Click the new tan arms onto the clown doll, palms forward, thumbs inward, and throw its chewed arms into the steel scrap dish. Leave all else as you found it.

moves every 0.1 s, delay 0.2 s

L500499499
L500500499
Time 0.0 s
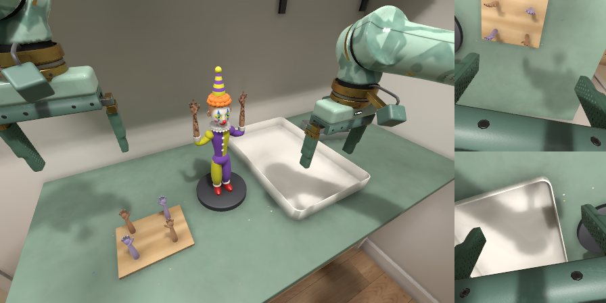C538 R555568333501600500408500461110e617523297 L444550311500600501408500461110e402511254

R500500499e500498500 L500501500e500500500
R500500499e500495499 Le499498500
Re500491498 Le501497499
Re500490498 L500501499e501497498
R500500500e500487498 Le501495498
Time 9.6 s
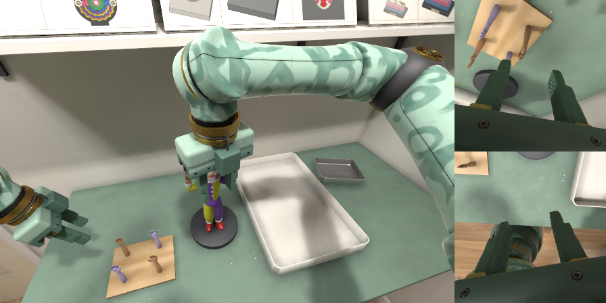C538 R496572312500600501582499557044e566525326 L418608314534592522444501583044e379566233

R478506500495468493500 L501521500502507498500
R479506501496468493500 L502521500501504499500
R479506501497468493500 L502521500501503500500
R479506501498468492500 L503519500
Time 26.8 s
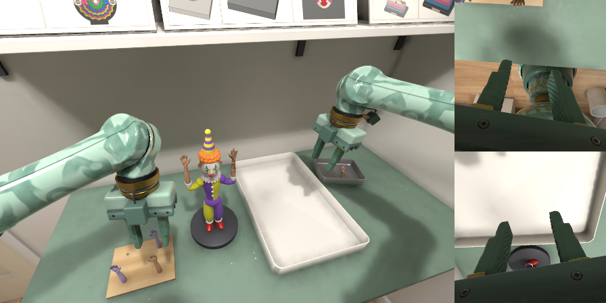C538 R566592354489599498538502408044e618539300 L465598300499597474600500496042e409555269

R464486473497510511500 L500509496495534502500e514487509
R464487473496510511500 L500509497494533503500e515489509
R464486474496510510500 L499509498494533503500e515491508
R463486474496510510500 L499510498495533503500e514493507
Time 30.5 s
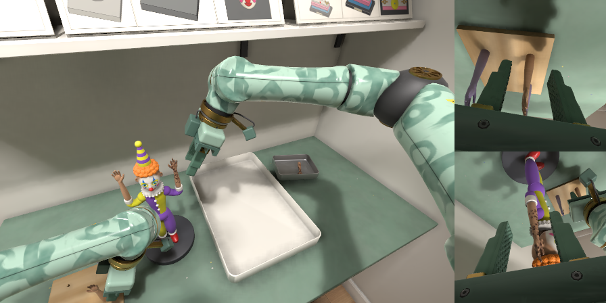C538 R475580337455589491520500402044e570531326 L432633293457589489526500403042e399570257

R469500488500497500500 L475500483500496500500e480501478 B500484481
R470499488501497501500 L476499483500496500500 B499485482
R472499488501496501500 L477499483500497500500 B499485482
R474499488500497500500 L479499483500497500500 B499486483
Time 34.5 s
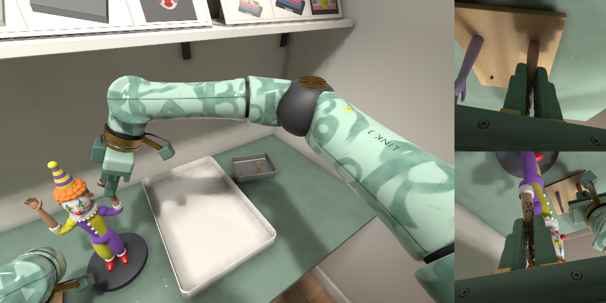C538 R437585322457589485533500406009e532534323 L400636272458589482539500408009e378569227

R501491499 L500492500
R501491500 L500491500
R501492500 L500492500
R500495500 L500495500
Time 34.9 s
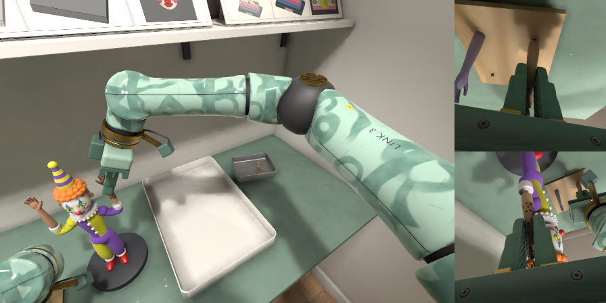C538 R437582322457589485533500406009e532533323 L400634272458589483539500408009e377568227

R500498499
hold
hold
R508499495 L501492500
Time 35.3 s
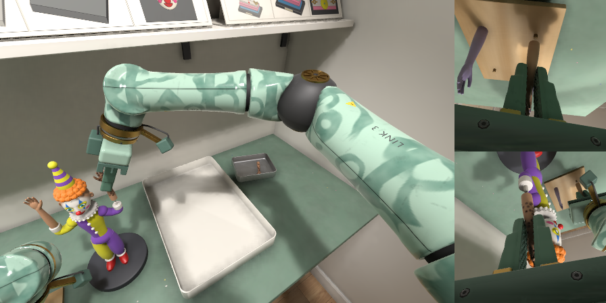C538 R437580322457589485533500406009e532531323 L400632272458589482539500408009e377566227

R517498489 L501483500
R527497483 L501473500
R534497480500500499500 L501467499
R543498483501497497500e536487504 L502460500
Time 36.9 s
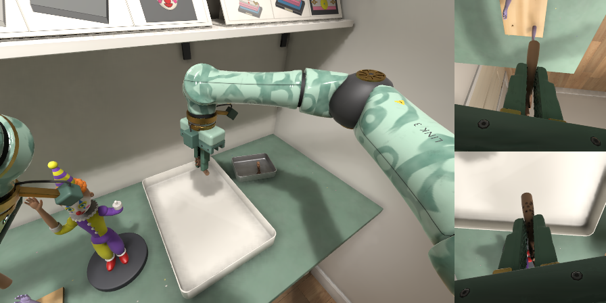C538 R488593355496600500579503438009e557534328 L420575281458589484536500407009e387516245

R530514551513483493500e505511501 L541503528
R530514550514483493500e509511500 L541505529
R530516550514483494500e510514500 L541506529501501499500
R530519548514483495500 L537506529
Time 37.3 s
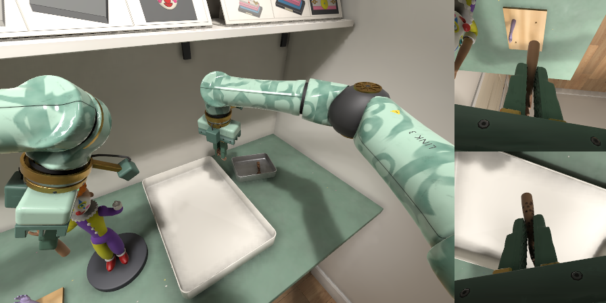C538 R499598373504599515590503457009e558538328 L434575291457589483536499407009e398515256

R530522547515483495500 L530505530501501500500
R529526543516482496500 L517504532
R529531540516482497500 L504503533
R527534536515483498500 L493502531
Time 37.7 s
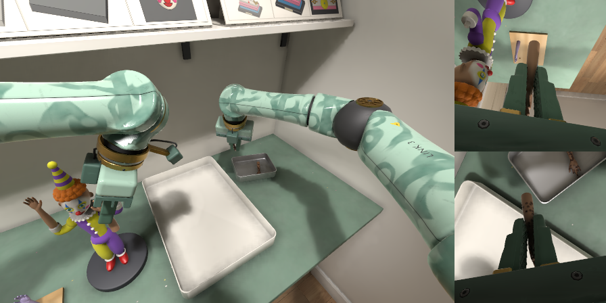C538 R511606393505594535598502480009e562544328 L449577303457589483535499406009e413517268

R525536531515484499500 L487501530
R523533526513485499500 L484501528
R519529521511487500500 L484501526
R514521516508491500500 L487501521
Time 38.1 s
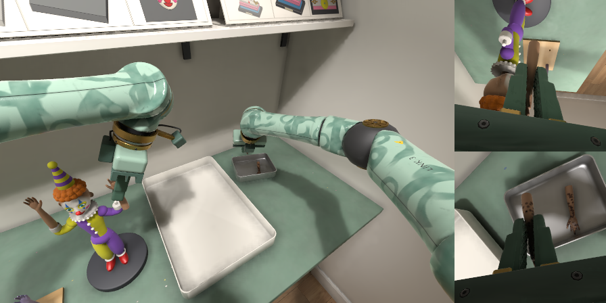C538 R521621407497585553600501504009e569554326 L446578316458589483535499406009e419522272

R510515510506494500500 L490500515
R505507505504496500500 L494500507
L497500502
hold
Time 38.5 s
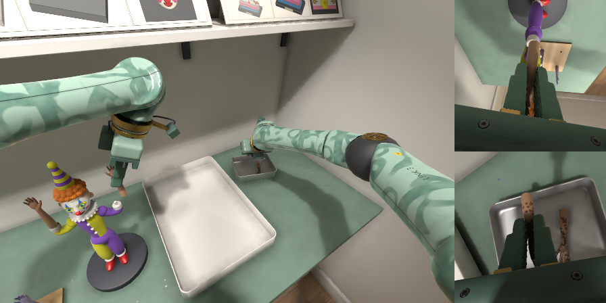C538 R527629412490579560599500516009e572560324 L442578324457589484535500406009e422526274

hold
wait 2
L499499499
hold
hold
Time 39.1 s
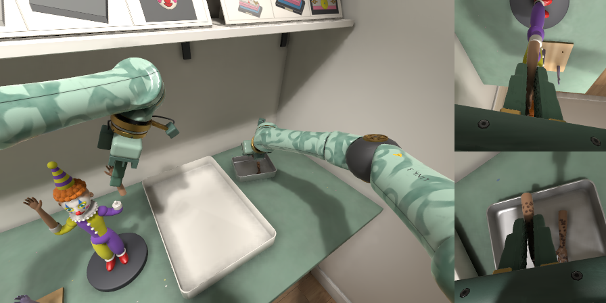C538 R527629413489579561598500517009e572561324 L441578325457589484535500406009e422526274

hold
R502506499e497500501 L497500497
R502513498500501500500 L494500495
R502519497 L492501494
R502522497 L493503494
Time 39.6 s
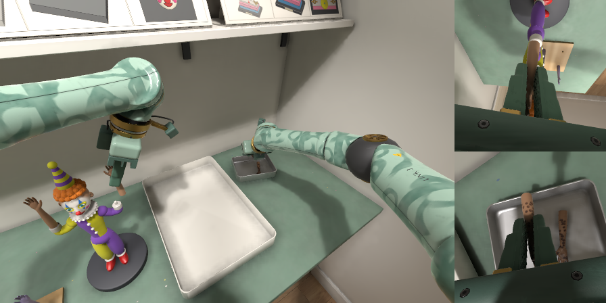C538 R527631413489579561599500517009e571561324 L440578324457589484535500406009e420526274

R503520498 L494505494
R503514498 L495506495
R501507498 L496506497
L498505499
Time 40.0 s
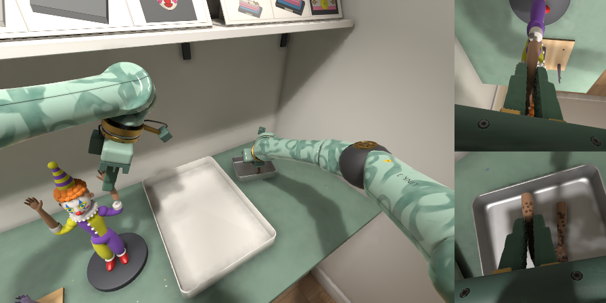C538 R528639412490579561599500517009e569566323 L437580322457589484535500406009e417527272

L500505499
L501505499
L500505499
L500504499
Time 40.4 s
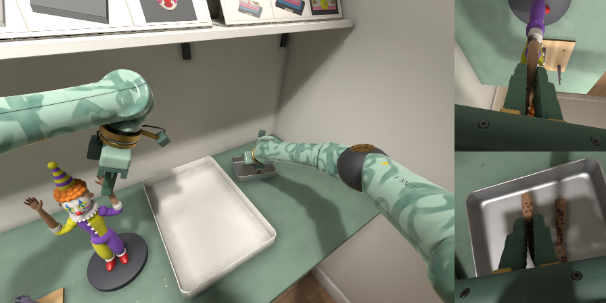C538 R528641412490579561599500517009e569566323 L437582322457589484535500406009e416529273

hold
hold
hold
R500499500500501500525 L500503499
L500505499
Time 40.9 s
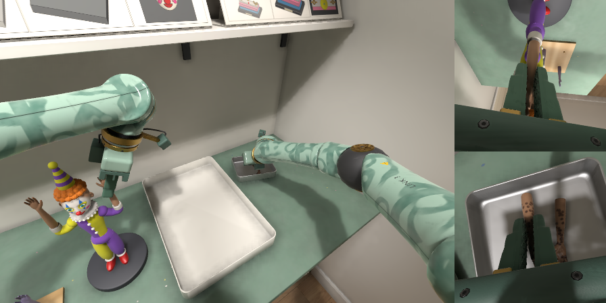C538 R528641412490579561599500517009e569566323 L437583322457589484535500406009e416530273

R500499500500500500500 L500506499
L500507499
hold
hold
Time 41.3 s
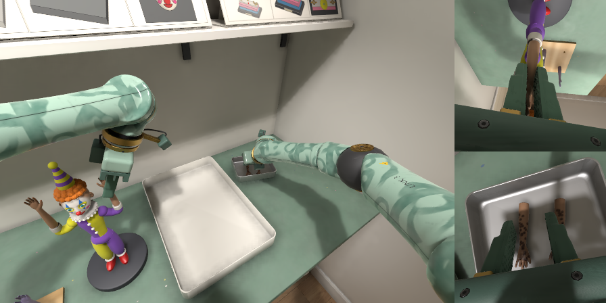C538 R528640412490579561599500516034e569566324 L437584322457589485535501406009e416530273

L499505499
L499502499
L499500499
L500498499
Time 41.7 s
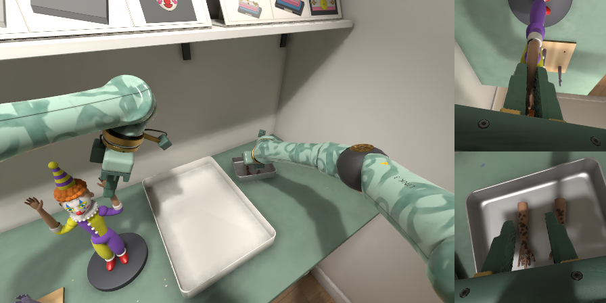C538 R528641412490579561599500516034e569566324 L437583322457589484535501406009e416530273

L500497499
hold
hold
hold
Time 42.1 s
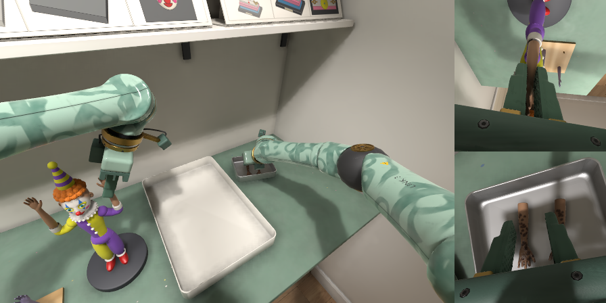C538 R528641412490579561599500516034e569566323 L437583322457589484535500406009e416530272

hold
hold
hold
hold
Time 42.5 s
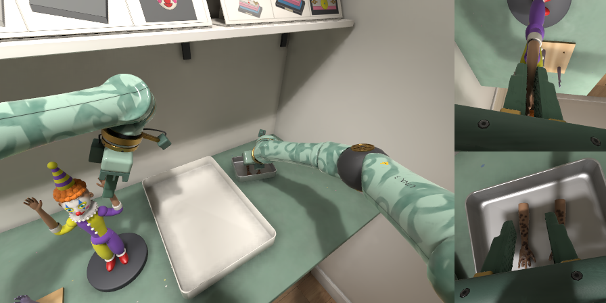C538 R528640412490579561599500516034e569566323 L437583322457589484535500406009e416530272

hold
hold
hold
hold
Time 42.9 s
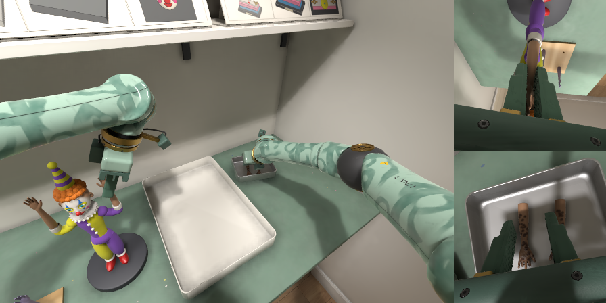C538 R528641412490579561599500516034e569566323 L437583322458589484535500406009e416530272

hold
L500497499500500500524
hold
hold
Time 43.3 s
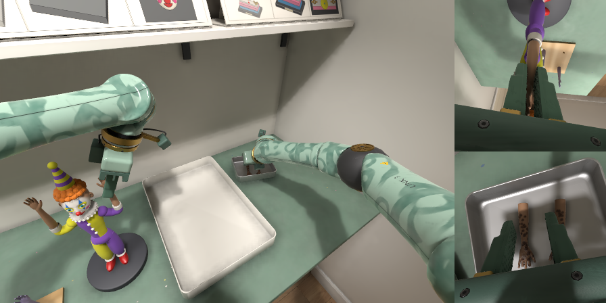C538 R528641412490579561599500516034e569566323 L437583322458589484535500406009e416530272

hold
hold
hold
L500500499
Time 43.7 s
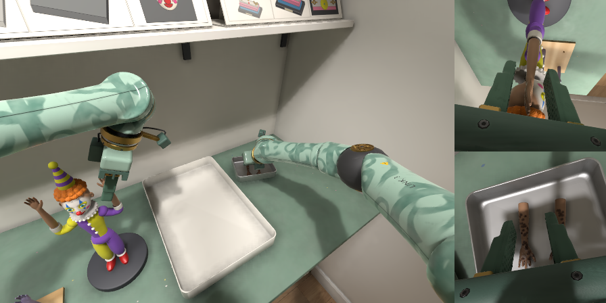C538 R528641412490579561599500516034e569566323 L437583322458589484535500406033e416529273

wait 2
R500496499 L507498502
R500491498 L516495505
R501487498 L526493505
R501484497 L531492500
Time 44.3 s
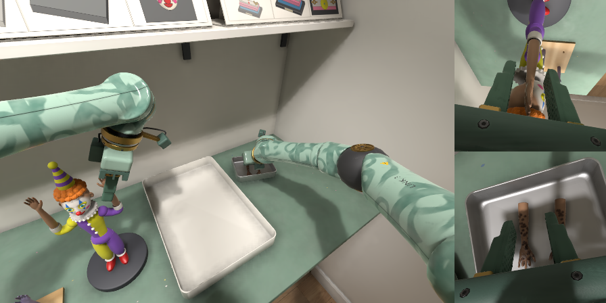C538 R528640412490579561599500516034e570565323 L439583322458589484535500406033e419529274

R501481496 L528492482
R501478496 L520493463500500500504
R501474495 L506493451
R500472494 L495492449500500500509
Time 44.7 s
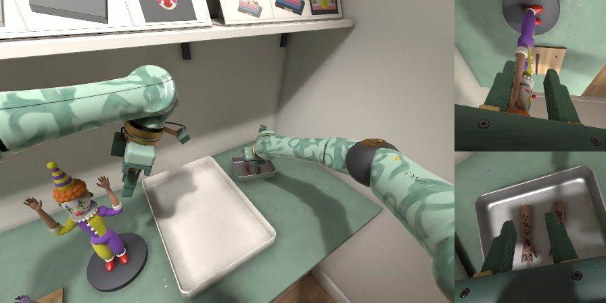C538 R528634410490579561599500516034e573562323 L449580321457589484535500406033e424526275

R500470494 L479490455
R501469494500500500506 L466489462499500499506
R501469493 L458489468
R501470492499500500509 L456489471499499500507
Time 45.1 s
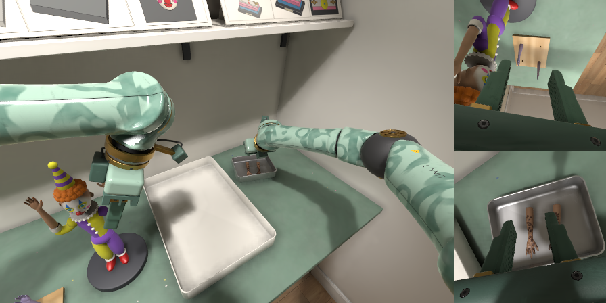C538 R529621408490579561599500516034e581556323 L445576300457589485534501406049e408516265

R502472492e510483499 L455489471
R502474492500500500510 L455489472499500500507
R502477491 L455490472
R501480491500500500507 L457490473499500500504e471493457
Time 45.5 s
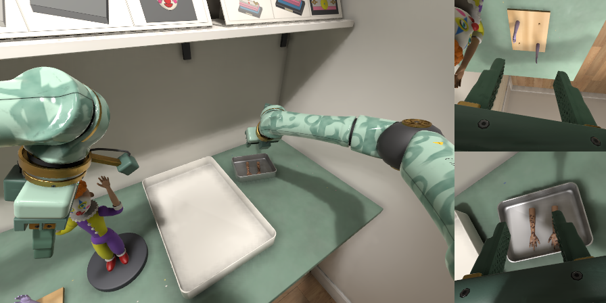C538 R529611406490579561599500516049e584551323 L430573290457589485535501406057e396514254

R501484492 L462491476
R501487494500500500504 L469492480
R502490496 L477494485
R501492497 L484496490
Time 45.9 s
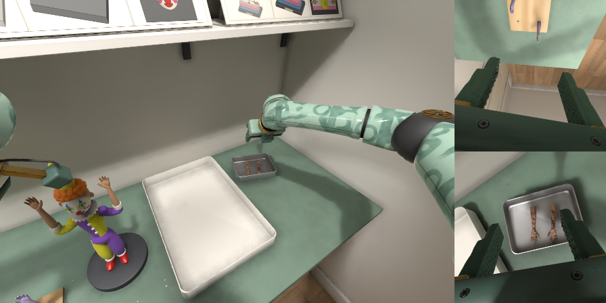C538 R530602403490579561599500516066e588547322 L413569279458589485534500406068e384512238

L491497494
R500498499 L497498498500500500503
R500500499
hold
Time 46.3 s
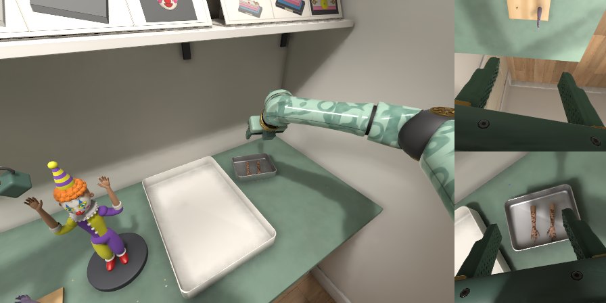C538 R530599401490579561599500516070e590545321 L405567275457589484534500406069e380513230

L500500499
hold
hold
hold
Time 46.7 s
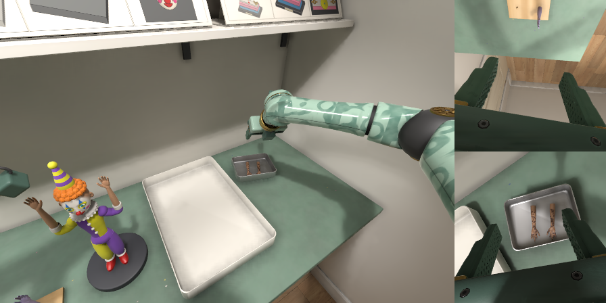C538 R530599401490579561599500516070e590545321 L405567275457589484534500406071e380513230

hold
hold
hold
hold
